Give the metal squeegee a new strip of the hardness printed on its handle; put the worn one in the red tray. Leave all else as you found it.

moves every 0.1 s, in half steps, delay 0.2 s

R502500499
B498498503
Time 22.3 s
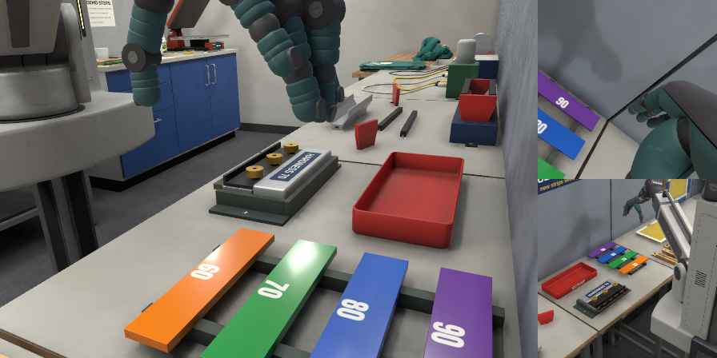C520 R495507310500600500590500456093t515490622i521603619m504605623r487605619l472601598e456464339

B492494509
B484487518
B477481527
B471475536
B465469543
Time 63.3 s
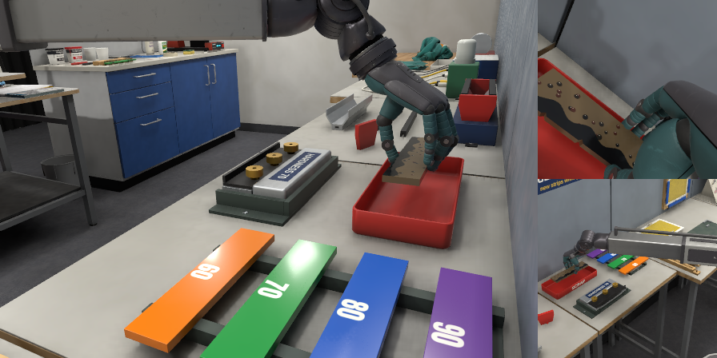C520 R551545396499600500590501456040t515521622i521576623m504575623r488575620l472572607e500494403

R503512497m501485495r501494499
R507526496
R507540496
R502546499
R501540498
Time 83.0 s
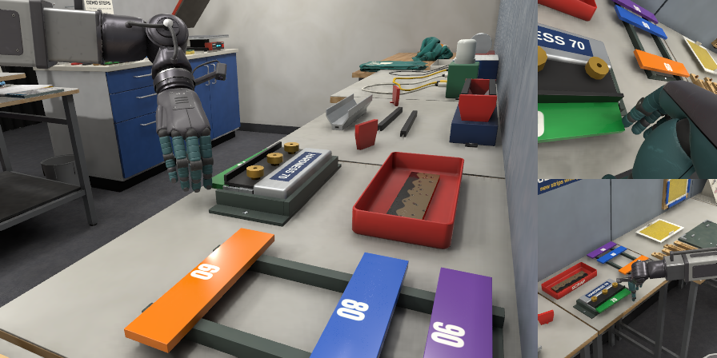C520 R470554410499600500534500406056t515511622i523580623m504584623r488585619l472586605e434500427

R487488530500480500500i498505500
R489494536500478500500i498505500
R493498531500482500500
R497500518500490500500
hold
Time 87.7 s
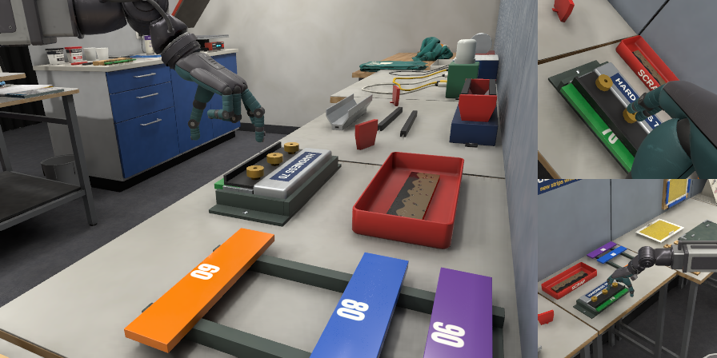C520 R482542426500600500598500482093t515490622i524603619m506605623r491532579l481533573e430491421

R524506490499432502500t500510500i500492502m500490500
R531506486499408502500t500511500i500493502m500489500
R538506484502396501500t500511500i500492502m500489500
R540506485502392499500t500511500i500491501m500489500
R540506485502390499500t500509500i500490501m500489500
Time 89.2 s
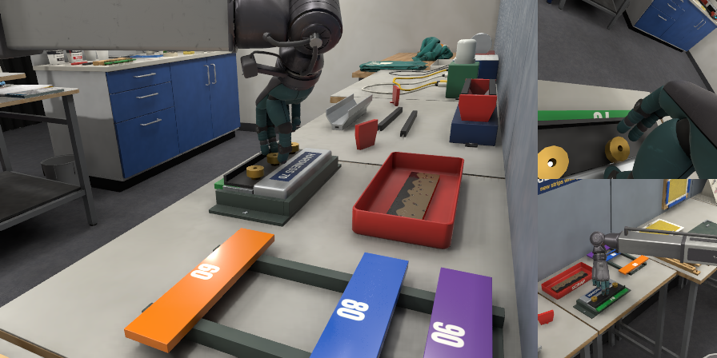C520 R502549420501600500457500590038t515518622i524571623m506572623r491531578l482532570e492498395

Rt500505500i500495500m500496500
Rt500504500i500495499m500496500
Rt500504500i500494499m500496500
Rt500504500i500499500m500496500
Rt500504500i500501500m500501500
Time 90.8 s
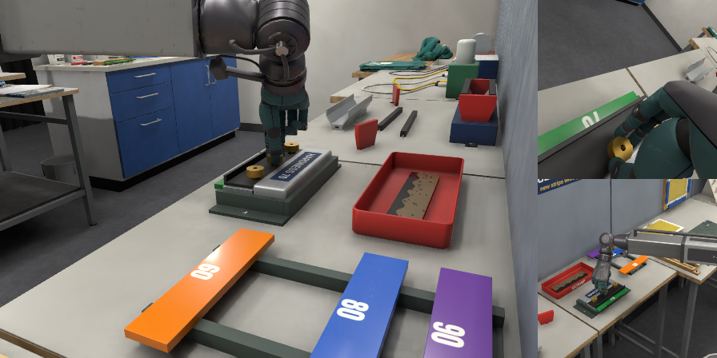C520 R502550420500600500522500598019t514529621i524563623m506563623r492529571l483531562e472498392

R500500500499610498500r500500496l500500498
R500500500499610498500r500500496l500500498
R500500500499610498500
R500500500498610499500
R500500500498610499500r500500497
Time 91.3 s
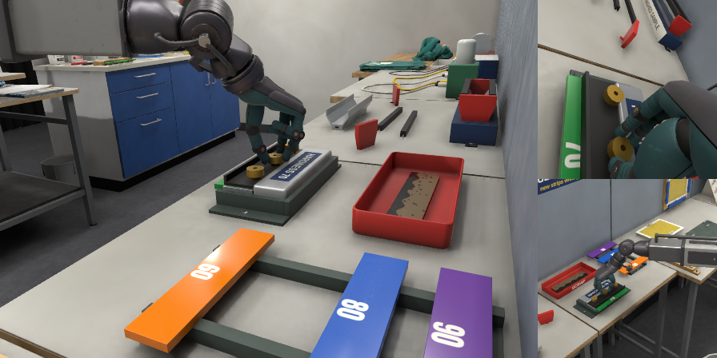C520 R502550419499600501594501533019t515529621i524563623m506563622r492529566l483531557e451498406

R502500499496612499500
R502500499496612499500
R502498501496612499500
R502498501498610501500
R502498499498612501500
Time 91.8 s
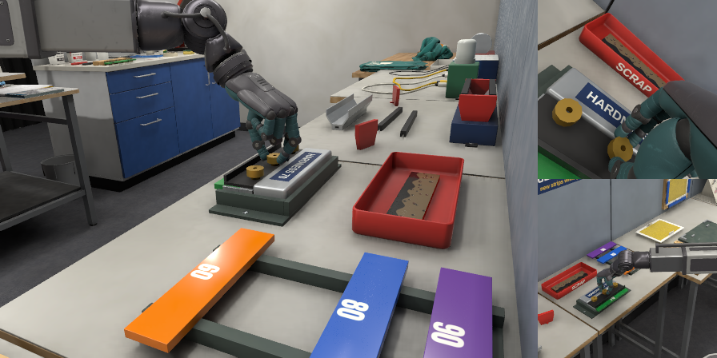C520 R502550420500600501578501438019t514529621i524563623m506563622r492528564l483531556e455498428

R502498499498610501500
R502498501497594503500
R502498501499574504500
R501498498499542502500t507521492m500488495
R501498498499516502500
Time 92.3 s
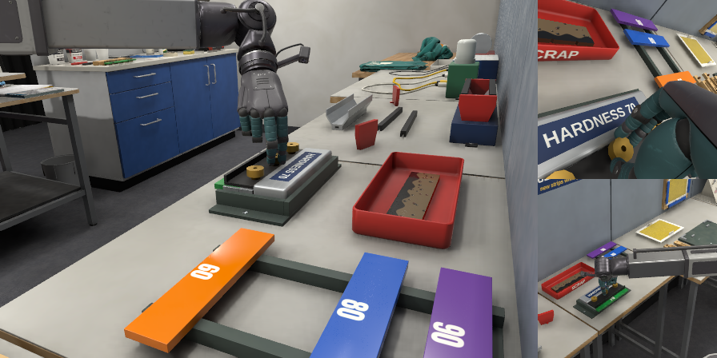C520 R502550420501600500498500400018t512530621i524562623m506564622r492528564l483531556e476498439

hold
Rt509521492m499487495
hold
hold
R500496500
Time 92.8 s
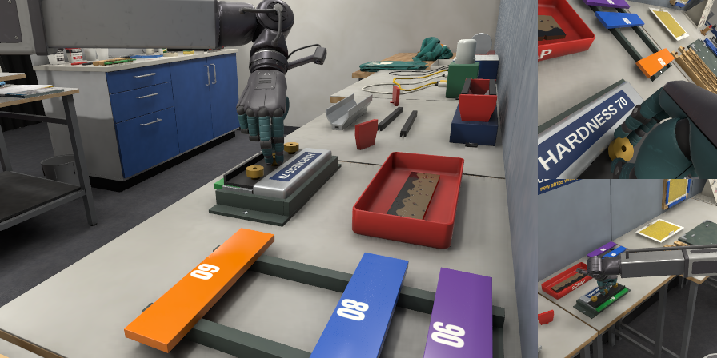C520 R502550420500600500485500401018t512530621i524562623m507564623r492528564l483531556e478498440

hold
Rt509521492
hold
hold
R502496499t504511497i499494499m499493498r500500499
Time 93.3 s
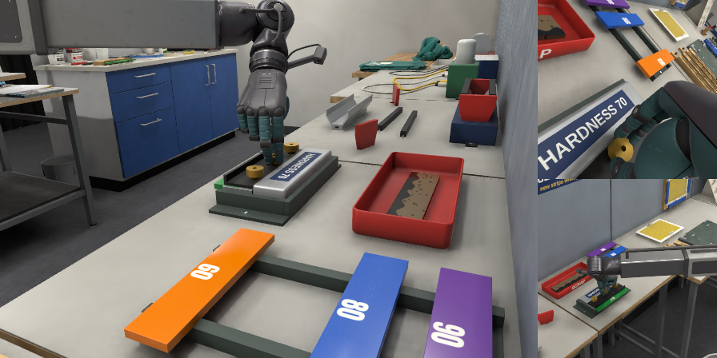C520 R502550420500600500485500401018t515530621i524562623m507564623r492528564l483531556e478498440

R502494499t499500500i500499500m500501500r500500499
Rt499499500i500501500r499500500
R501494498r499500500
Rt500500499i500501500m500500499r500500499
R501494498500498500500t500499500i500501500m500501500r500500499
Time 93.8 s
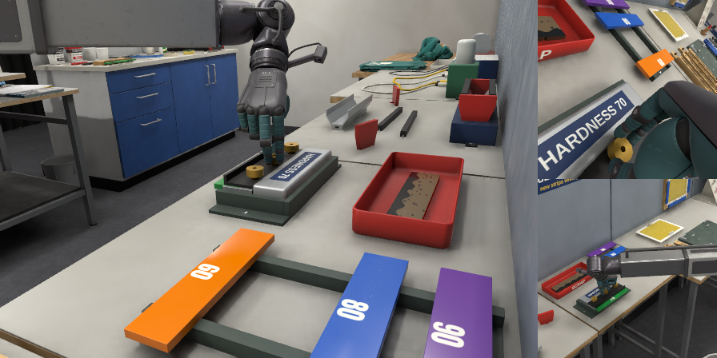C520 R502549420500600500485500401022t514528622i525564623m507566623r492528564l483531556e478497440

R501488498500482500500t500495500i500506500m500505500r500500501l500500501
R500482500502460501500t500494501i500508500m500507500r500501505l500500502
R503482505502432501500t501496501i499507500r500501505l500500508
R506486508500410500500t501498500r499503507l500500508
R507494512500396500500r500501504l500501506
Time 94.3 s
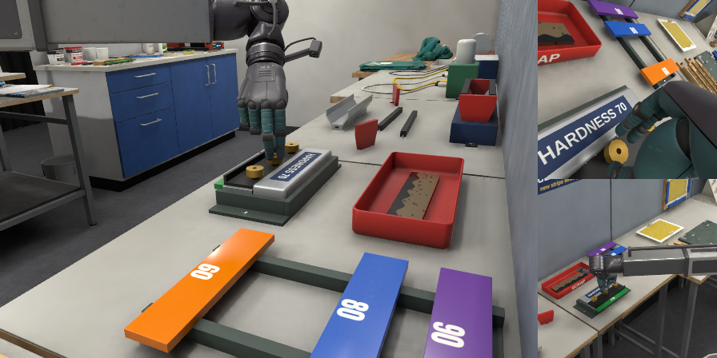C520 R502546420500600501505501400033t514523622i524571623m507572623r492529567l483531558e471494439

R508498515500392500500r500501503l500501504
R510502515501390498500r500501503
R510502515502390499500r499501503l500501502
R508500515502388499500r499501503l500501502
R509500517502388499500r500500502l500501502
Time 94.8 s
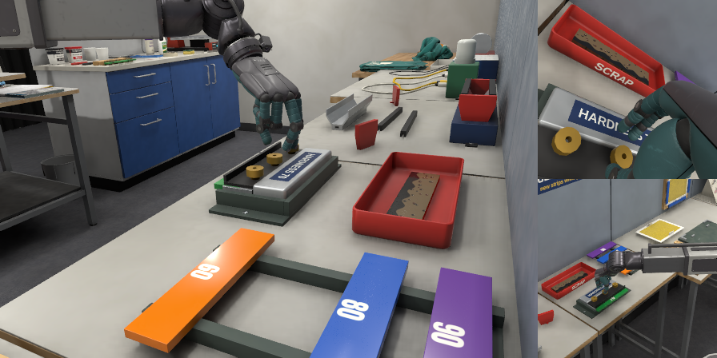C520 R504545424499600500585501447036t515522622i524573623m507573623r492531575l482531566e454493427

R510500515502390499500l500501502
R510500515502390499500r500500501l500500503
R512500516504390499500
R512500516504390501500
R512500516504388501500
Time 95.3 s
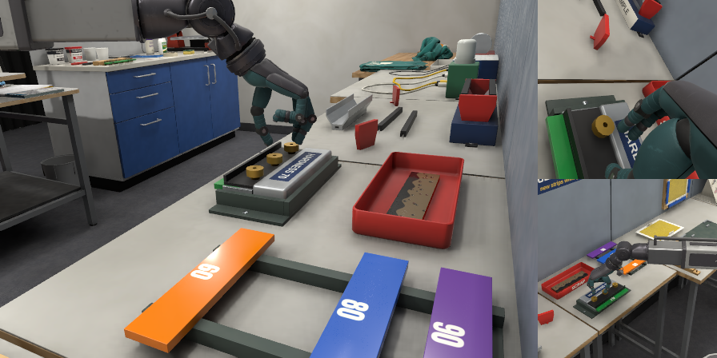C520 R506545429500600498590501543036t515522622i524573623m507573623r491532578l482532570e460493409

R512500516504388501500
R510500515504390501500
R510500515501392502500
R509506513501400502500
R508514509501412502500
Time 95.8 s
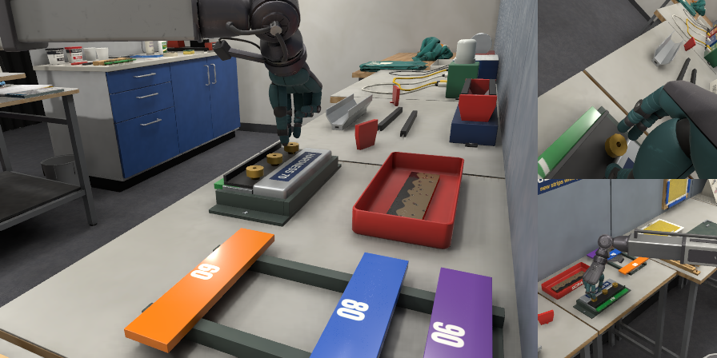C520 R508545433501600499512501599036t515522622i524573623m507573623r491532578l482532570e486493404

R505522504501432502500
R502524501501452504500t500501500i500496500m500498500
R500516500501474502500t500505500i500493500m500495500
Ri500493500m500495500
Rt500504500i500493499m500495500
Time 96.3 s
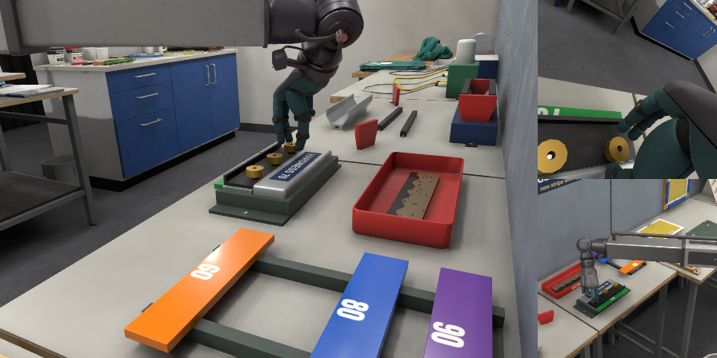C520 R510549435500600500450500587034t515523622i524571623m507572623r491532578l482532570e502498410

Rt500503500i500493499m500495500
Rt500504500i500498500m500495500
Rt500499500m500495500
Rt500501500m500499500
Rt501510497i499493499m499495498r500499498l501500499
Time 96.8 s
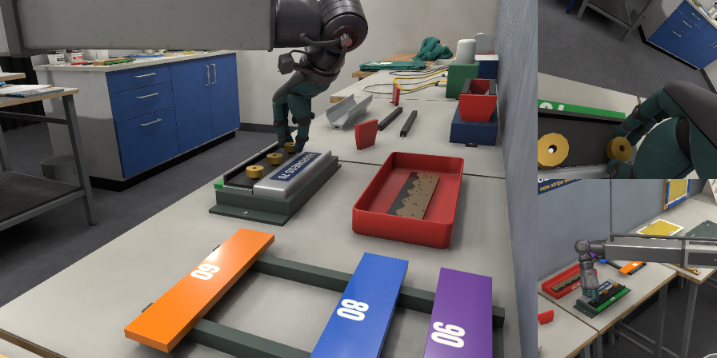C520 R509549436500600500449500586023t515527622i524565623m507564623r491532578l482532570e502498410

Rt502518494i499490497m499492496r500499496l501499496
R501500496500504500500m499492496l502499496
R501500498500528500500t502517495i498490498m500491497r500499496l502499496
R501498498498558499500i498489498r500499496l502500496
R501498498500586500500t503518494i498488497m500491497r500499496l501499496
R501500498500602500500t504521493i498487497m500490496r500499496l501499496
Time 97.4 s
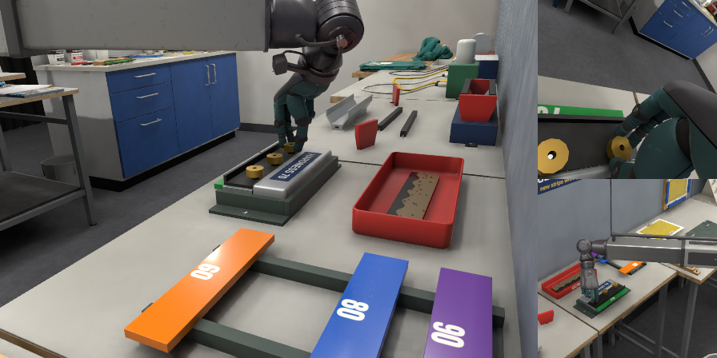C520 R510549436500600500467500595019t514529621i524564623m506563623r491530574l484531564e497498408

R499500498500608500500t504523491i497486496m500489495r500499496l500500497
R498500499500612500500t505523491r500499496l500500498
R498500499501612498500m499489495r500499496l500500498
R498500499499610498500r500499496l500501498
R498500499499612498500
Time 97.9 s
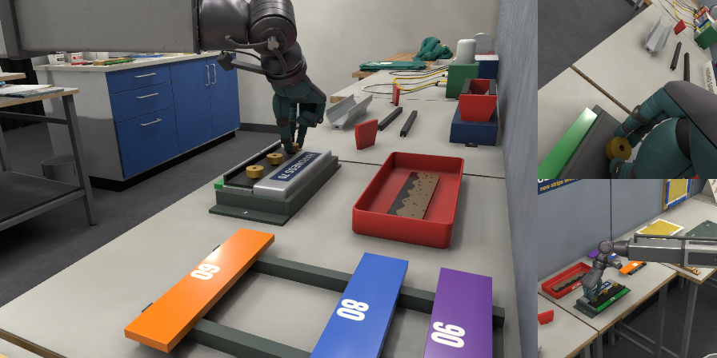C520 R510549435499600500568501574018t514529621i524563623m506562623r492528568l483530558e472498408

R500500500499612498500r500500496l500501499
R500500500499610498500
R499500502498610499500
R501500502498612499500
R502498501498612499500
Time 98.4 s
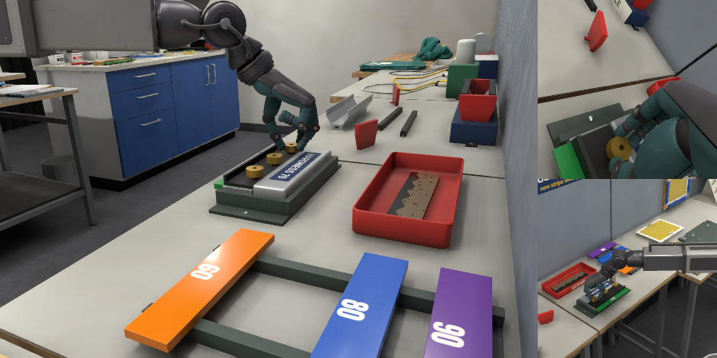C520 R509549435499600501600501492018t514529621i524563623m506562622r492528565l483531556e458497426

R502498501496610499500
R504498501496612499500
R504498501498612499500
R504498501498608499500
R504498501498594501500
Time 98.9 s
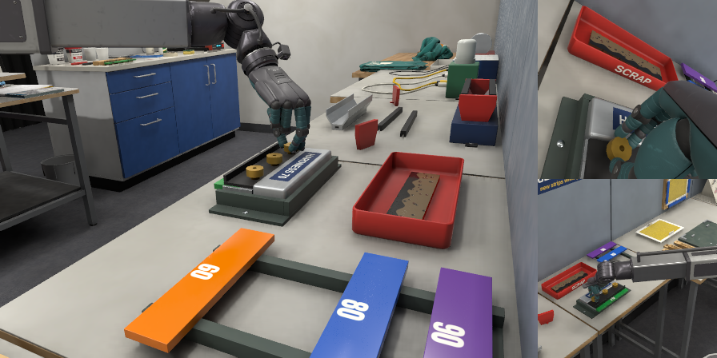C520 R509550435500600501546501411018t513529621i524563623m506562622r492528565l483531556e470498448

R504498499499576502500t507523491i498486496r500501498
R502498499499544502500
hold
hold
R502496499t506518494i498490497m500491496
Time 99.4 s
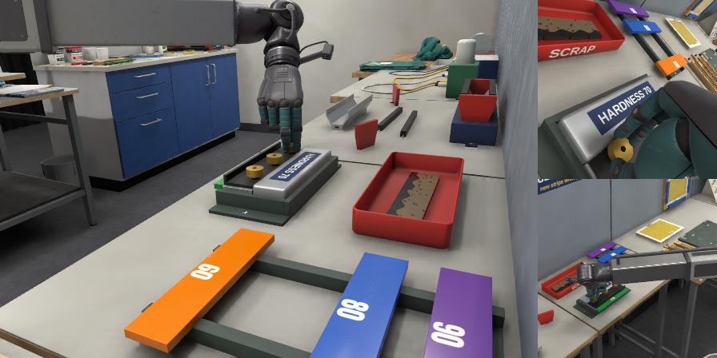C520 R509550435500600500493500400018t512530621i524562623m506563623r492529564l483531556e484498453

Rt502506498i499497499m500497499r500500499
R501494498t500499500i500501500m499500500r500500501
Rm500500499r499500500
R501494498i500501500m500500499r500500499
R500494500500498500500t500499500m500501500r500500499
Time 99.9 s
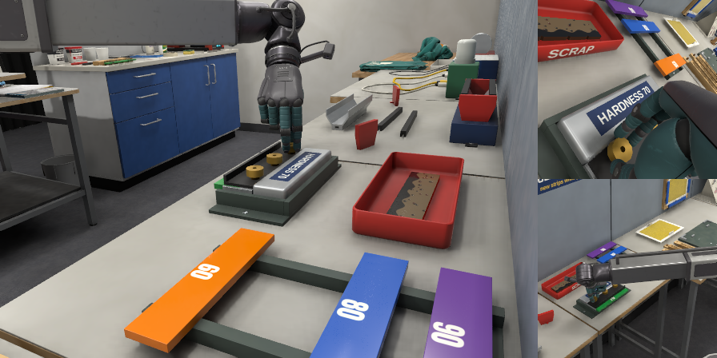C520 R509549435500600500493500400022t512527622i525564623m505565623r492529565l483531556e484497453

R500488500500484500500t500497500i500503500m500503500
R501482496500464500500t501494500i500507500m500507500r500500503l500499504
R496482486500438500500t502495500i499507500m501507500r500501507l499500505
R490488478500418500500t502497500i499505500r500501505l500500506
R484494470502404501500t502499500r499500503l500500506
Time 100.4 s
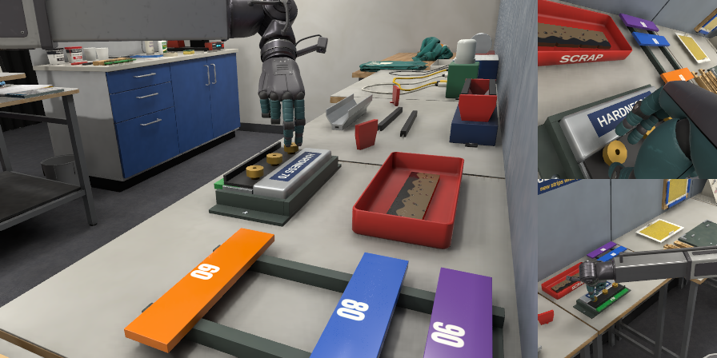C520 R509546435500600500519500402033t513523622i524570623m506571623r492529568l482531560e477494451

R482498463502398501500i500501500r499502507l500501509
R482500461501396498500i500501500
R482500461501396498500r500501503
R480500461502396499500r500500501l500501502
R480500461502396499500
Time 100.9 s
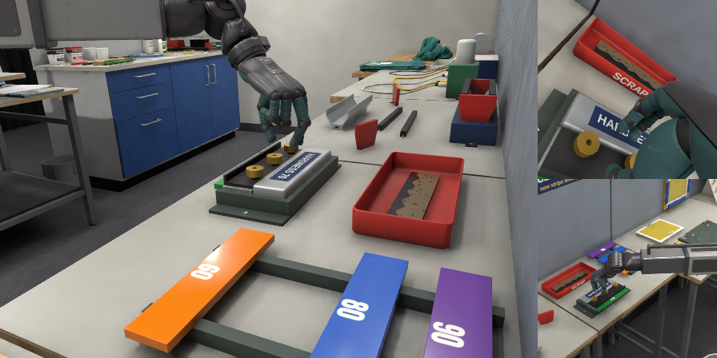C520 R505545426499600500589501455036t515522622i524573623m506573623r491531577l482532569e455493428

R482500461502396499500
R482500461502396501500
R483500459502396501500
R484500462502394499500
R484500462502394499500
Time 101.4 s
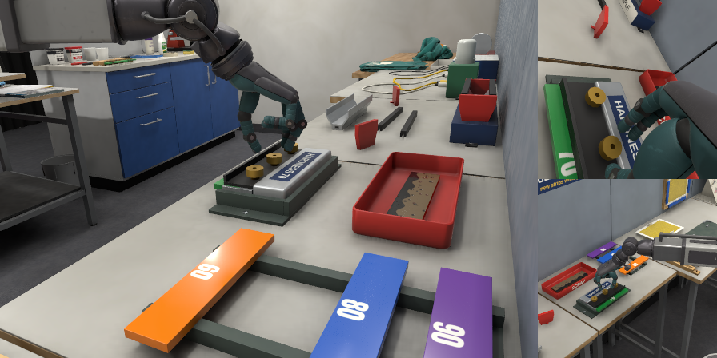C520 R500545416499600499588501547036t515522622i524573623m506573623r491531578l482532570e452493399

R484500462504396501500
R482500461503396503500
R484502464501398502500
R488508471501406502500
R492516479501420504500
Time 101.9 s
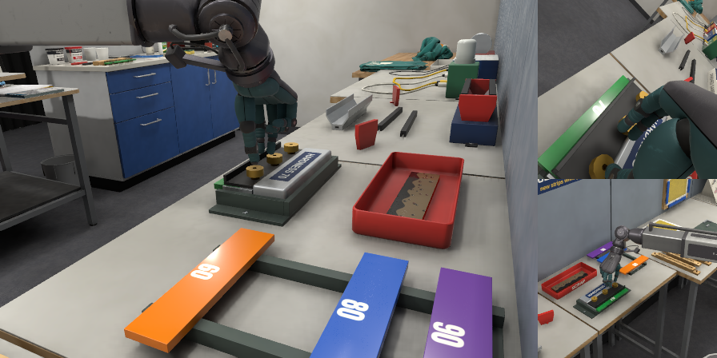C520 R495545407501600499514500599036t515522622i524573623m506573623r491531578l482532570e470494381

R497522489501440504500
R499522496499456502500t500501500m500498500
R501514498499476502500t500504500i500496500m500495500
Rt500504500m500495500
Rt500504500i500496500m500495500
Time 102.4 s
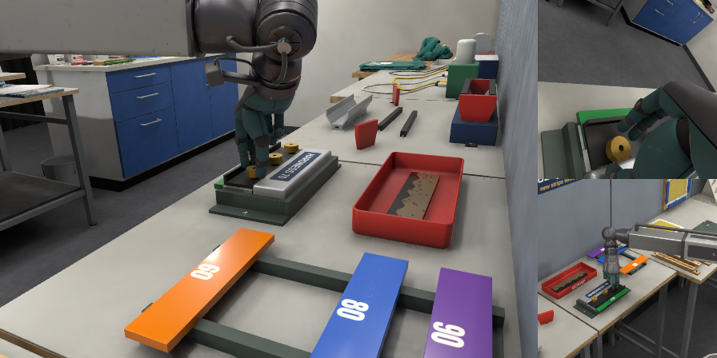C520 R494549404501600500464500593033t515523622i524572623m506571623r491531578l482532570e482498381

Rt500504500i500496500m500495500
Ri500496500m500495500
Rt500503500i500496500m500499500
Rt500499500i500496500
Rt500501500i499500500m500498499
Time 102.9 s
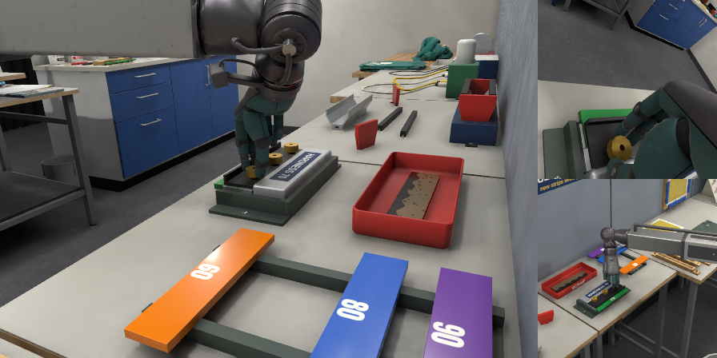C520 R494549404500600500464500593023t515528622i524566623m506565623r491531578l482532570e483498381

Rt501510497i499496499m500493498r500500498l501500499
Rt502519494i499491498m499489496r500499496l501499497
Rt502523491i499488497m499487495r500499496l502499496
R501500498500504500500r500499496l502499496
R500500500500528500500t502522492i498488497m500487495r500499496l502500496
R500500500500558500500r500499496l501499496
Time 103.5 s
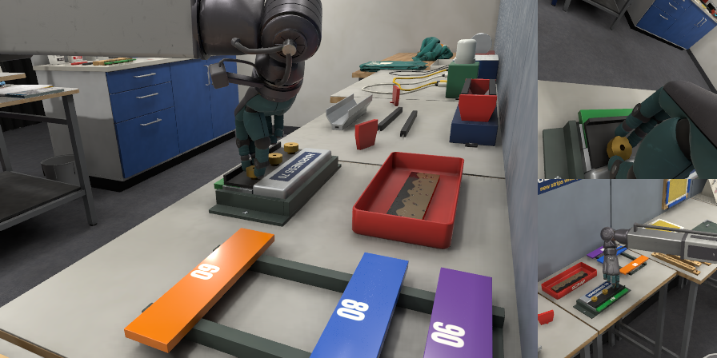C520 R494549404500600500465500594019t515530621i524564623m506564623r492530574l483531566e482498381

R500500500500584500500r500499496l501499496
R501500498500602500500t503523491r500499496l500500497
R500500500501608498500r500499496l500500498
R500502500499610498500r500499496l500500498
R500502500498610499500r500500496l500501498
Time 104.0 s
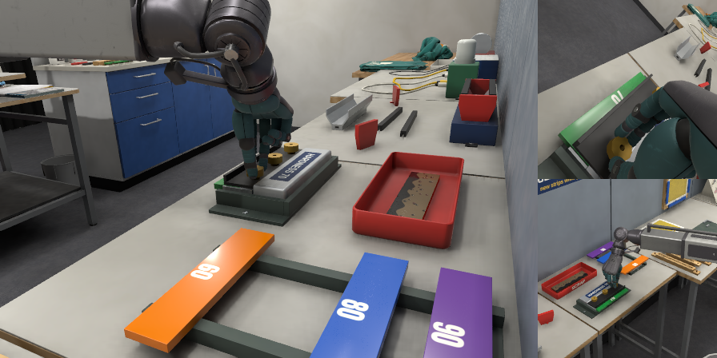C520 R494549404499600500549500587019t514530621i524563623m507563623r492528569l483530559e462497379

R500500500498612499500
R500502500499610498500r500500497
R500502500499610498500
R500500500499610498500t505523491r500500497l501500500
R502500501498612499500
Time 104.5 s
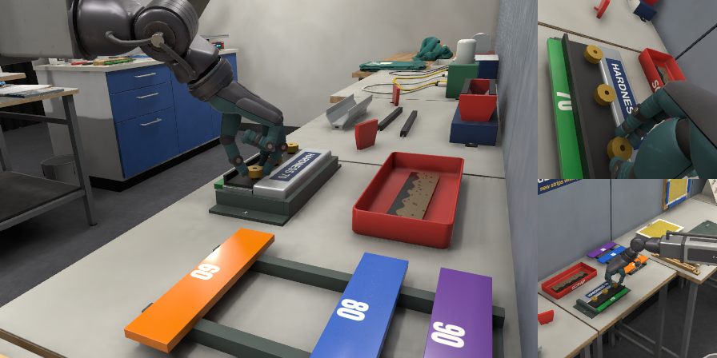C520 R494549404499600500599501515019t514530621i524563623m507564623r492528565l483531557e443497395

R502500501498610499500
R502500499498610499500
R502500499498612499500
R504500499498612501500
R504500499498610501500
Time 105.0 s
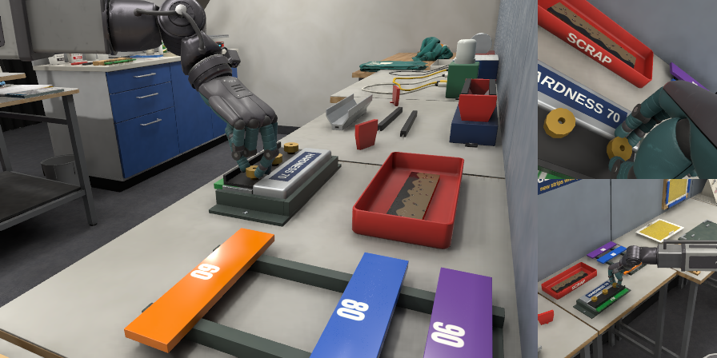C520 R494549404500600502565501424019t515530622i524563623m507563623r492528564l483531556e448497417

R502500499497608503500
R502498501497594503500
R502498501499574502500
R502498499499544502500
hold
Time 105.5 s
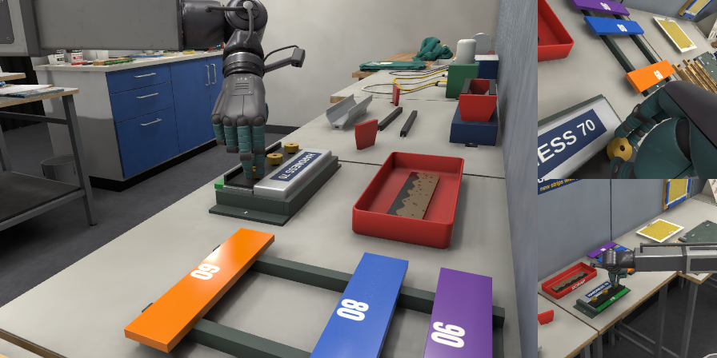C520 R494549404501600500483500401018t513530621i524563623m507564623r492528564l483531556e470498426

Rt508523491m499486494
hold
Rt506517494i498492498m499489496
Rt502506499i499497500m500496499r500500499
Rt499500500i500501500m500501500r500500501
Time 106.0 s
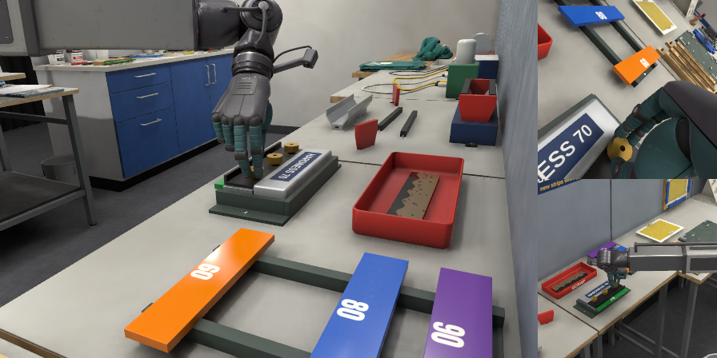C520 R494549404500600500477500403019t513530621i524563623m506564623r492528564l483531556e473498426

R500496500t500499500r499500500
R500496500i500501500m500501500r500500499
R501496498t500500499r500500499
R501496498500498500500t500497499i500503499m500503499
R501490498500484500500t501494500i500507499m500507499r500500503l500500503
R501480498500468500500t502494501i500507500r499501506l499500505
